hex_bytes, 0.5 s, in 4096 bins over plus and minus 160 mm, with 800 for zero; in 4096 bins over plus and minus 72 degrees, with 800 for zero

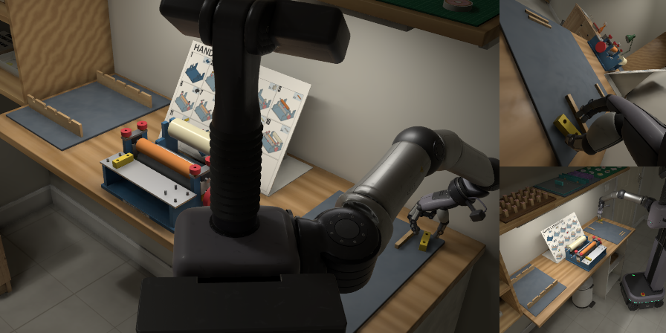R 423 874 1111, 0 100 0, -91 0 41, 30, tips 13 18 105, 20 61 105, 5 61 105, -8 34 56. Base. Camera 1779, 1 54 84, 100 -2 0

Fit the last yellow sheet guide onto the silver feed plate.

8087FE88E800800800A02800800800800800800800800800800800800800800800
